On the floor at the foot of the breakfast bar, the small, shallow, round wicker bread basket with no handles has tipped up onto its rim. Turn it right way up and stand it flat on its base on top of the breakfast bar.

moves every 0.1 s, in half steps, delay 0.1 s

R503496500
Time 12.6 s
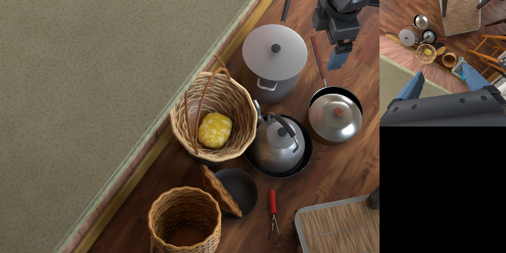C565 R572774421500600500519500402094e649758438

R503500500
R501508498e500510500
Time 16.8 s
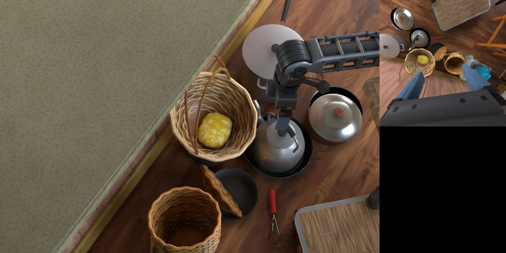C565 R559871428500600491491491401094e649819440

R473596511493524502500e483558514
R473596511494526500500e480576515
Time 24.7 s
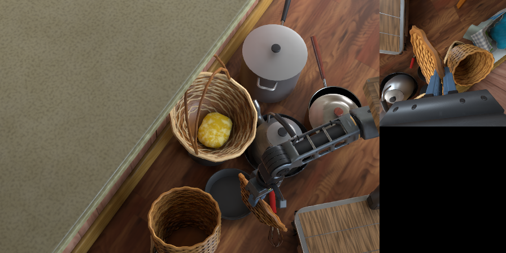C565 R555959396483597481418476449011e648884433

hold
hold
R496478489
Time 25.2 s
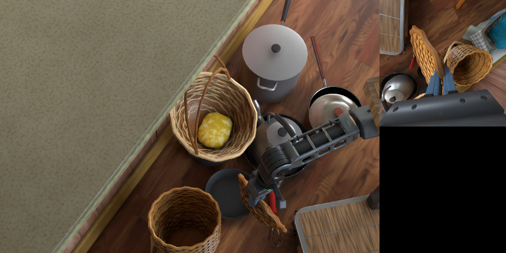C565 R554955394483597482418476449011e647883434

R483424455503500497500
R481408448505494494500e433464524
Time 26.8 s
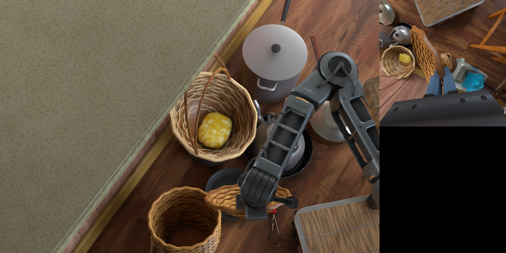C565 R543886366503600509516508402011e590835437

R491436489512452502500e479422482
R491436492512452505500e491412482
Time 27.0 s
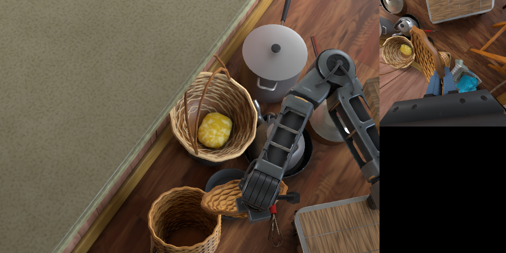C565 R542881366501599512529511405011e588827435

R491436492510452506500e496432483
R490436494508452506500e499460489
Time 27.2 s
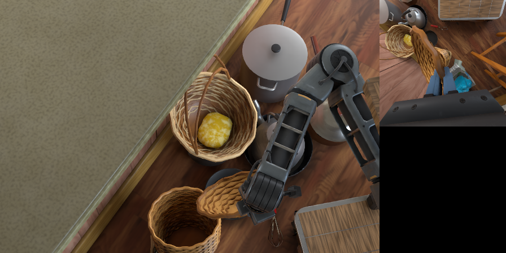C565 R541874365496599516546516413011e588819433

R488436493509452508500
R488436495509454508500
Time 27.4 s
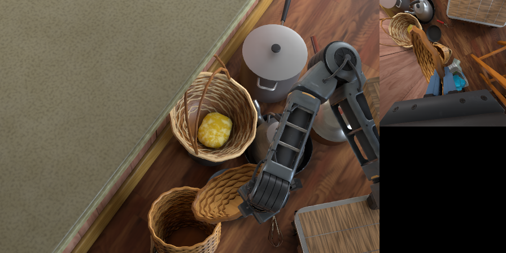C565 R540868364491598518561520423011e588816432

R488434495508454509500
R485432496507452511500
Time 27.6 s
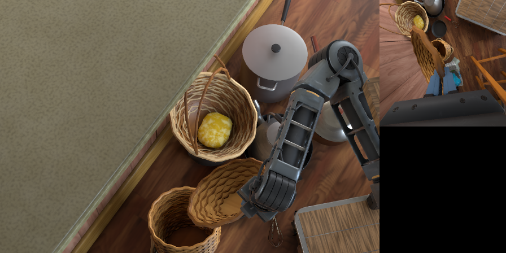C565 R538861363484597518573524436011e588814432

R484432497508452512500
R483430499508452512500e513488503
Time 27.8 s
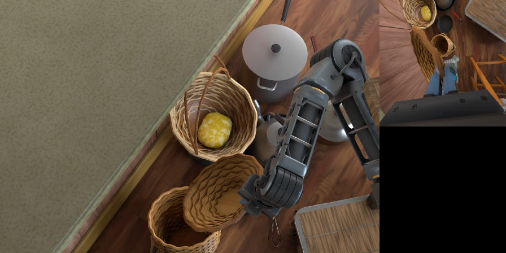C565 R536853363477596517582529451011e589813432

R482430500505454512500e516494506
R480426502504454514500e524494509
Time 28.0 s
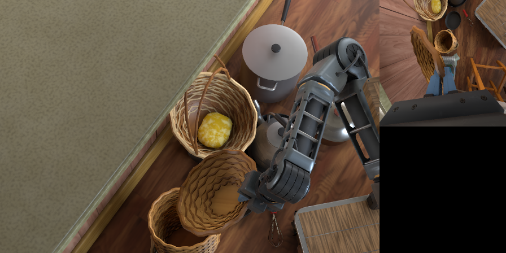C565 R534844363468594513589534471011e591812433

R478422505503452515500e538482508
R474418507501452517500e534490510
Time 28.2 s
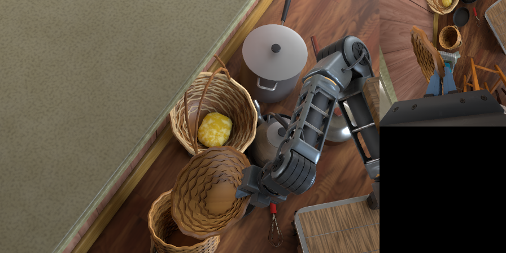C565 R532838363463592510591538484011e594810434

R467416511500454518500e518510510
R458410519499454520500e504526511
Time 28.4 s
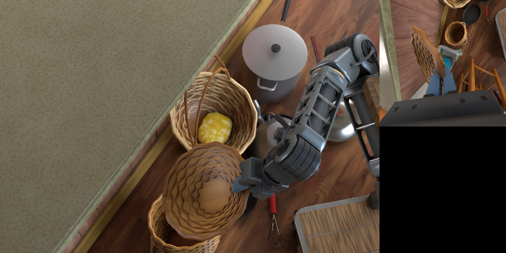C565 R528829365456590502590544500011e597811435

R448408527498458522500e494530508
R434410541496474523500e490520502
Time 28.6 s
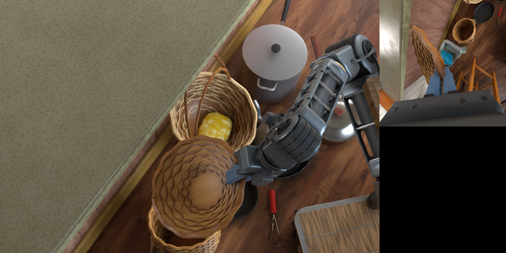C565 R523819367450586493585551514011e596814435

R421418557494490523500e488512498
R409434568494498523500e486514498
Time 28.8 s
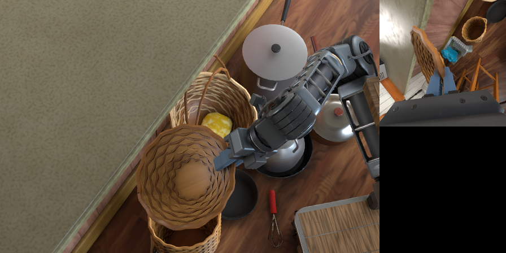C565 R512809375442580488579559516011e595815435

R402454570495500525500
R397476573495502525500
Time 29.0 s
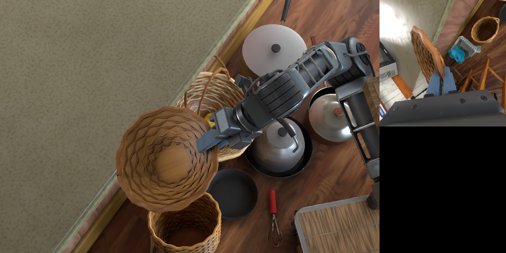C565 R503805381437576486575565515011e592818435

R397492576495502522500
R397508573495502519500
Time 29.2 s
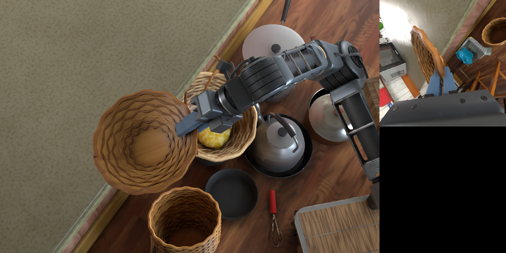C565 R492804390431571485570571514011e589822435

R400520570495502519500
R399532567496502520500
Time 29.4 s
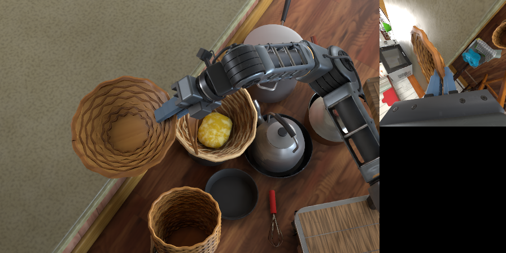C565 R481807398427566484565575512011e585828434

R401540565496502517500
R407548561497500516500
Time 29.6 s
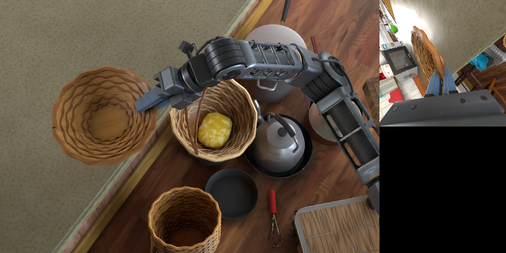C565 R467812407422560482559580510011e581834433

R418550551497500513500
R430550543498502509500
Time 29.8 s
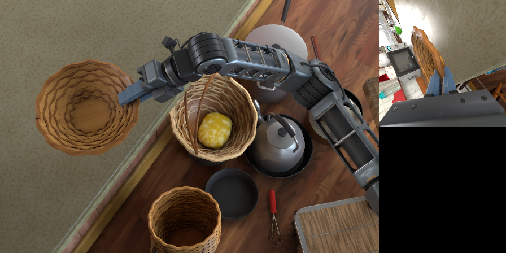C565 R460817412420557481556582510011e577839431

R446546533499502507500
R459542523e485526490
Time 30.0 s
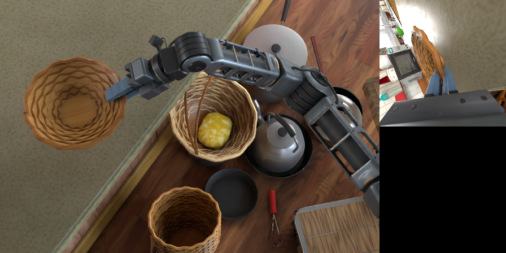C565 R453823416418555482554584509011e574843429

R470538517e492518494
R480530512
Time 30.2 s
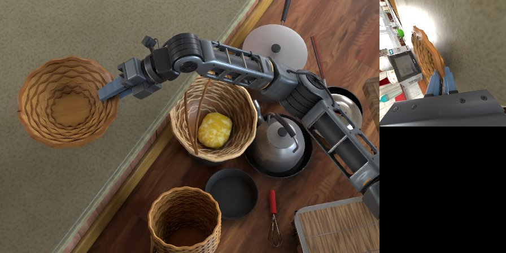C565 R450828418418555482554584509011e573845428

R486526507
R492522504
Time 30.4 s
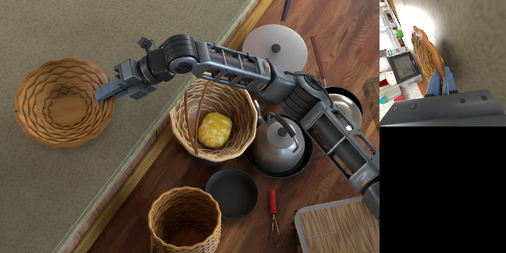C565 R448831419418555482554584509011e573846428

R497516500
R501506498
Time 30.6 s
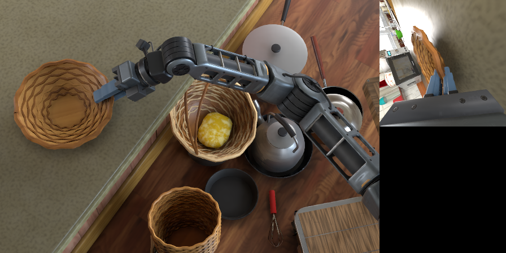C565 R448832419418554482553584509011e573848428

hold
R501502498
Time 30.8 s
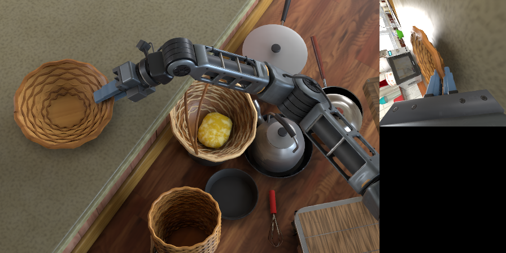C565 R448832419418554482553584509011e573848428

hold
R501502498501500498519
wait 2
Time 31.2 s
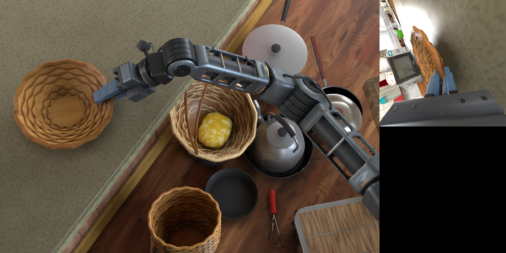C565 R448832419417553482553585509011e573848428

hold
hold
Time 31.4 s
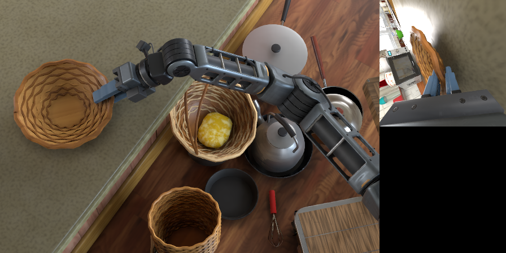C565 R448833419418554482553584509027e573849428

hold
R506494500
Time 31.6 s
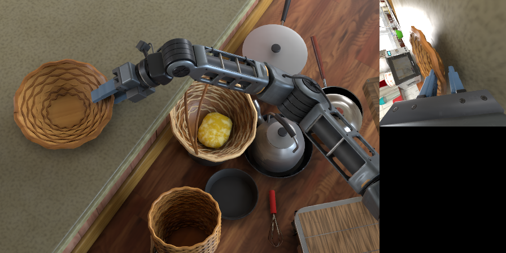C565 R448833419418554482553584509030e573848428

R517482501
R533468507
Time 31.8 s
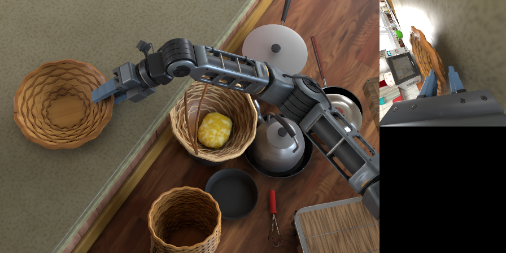C565 R450831420418554482553584509030e574848428

R551454511
R564444514e539476525
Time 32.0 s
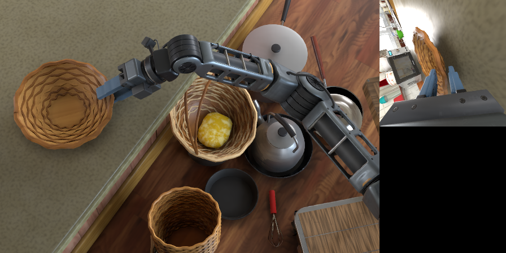C565 R454828421418554482553584509030e577847430

R571436512
R569432514
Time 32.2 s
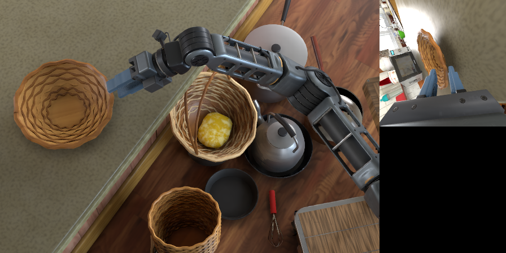C565 R462821422418554483553584509030e582844433

R555442509
R540452508
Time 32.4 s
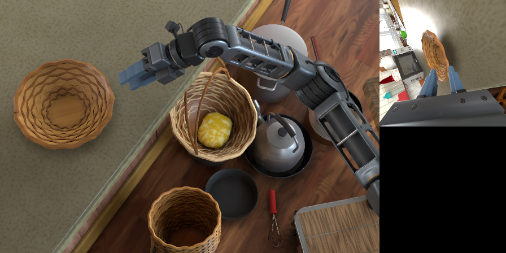C565 R469814424418554482553584509030e585841435

R522472502
hold
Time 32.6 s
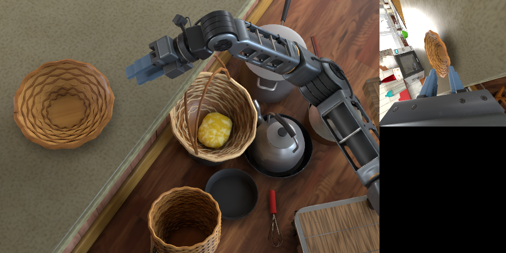C565 R471812424418554482554584509030e586840435

R501494498
hold
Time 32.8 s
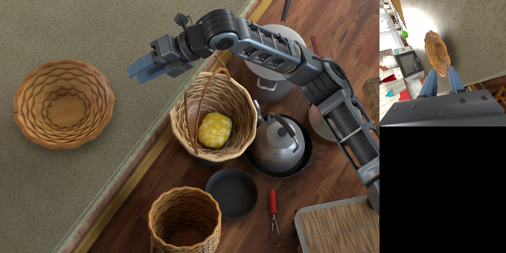C565 R470812424418554482554584509030e586840435

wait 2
R504496498
hold
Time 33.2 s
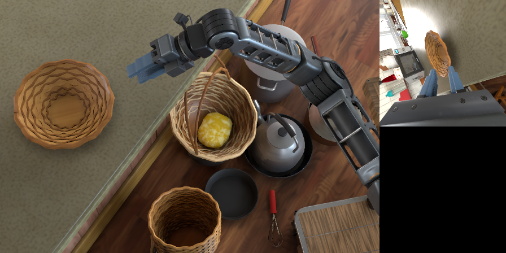C565 R471812424418554482554584509030e586840435

hold
hold
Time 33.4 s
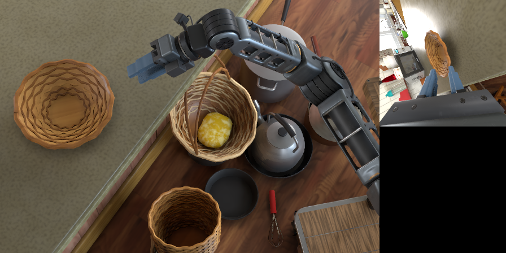C565 R471812424418554482554584509030e586840435

hold
hold
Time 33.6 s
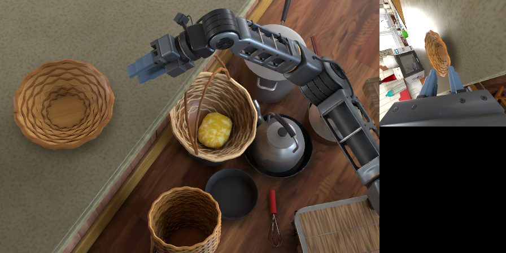C565 R471812424418554482554584509030e586840435

hold
hold
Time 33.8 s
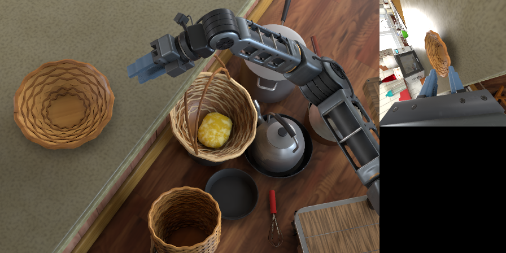C565 R471812424418554482554584509030e586840435

hold
R503496497
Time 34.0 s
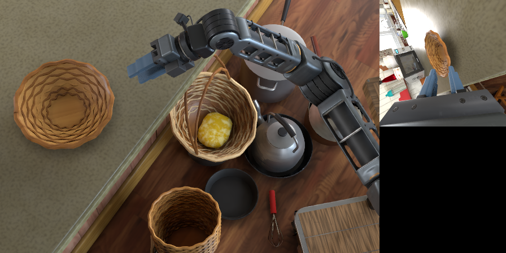C565 R471812424418554482554584509030e586840435

done
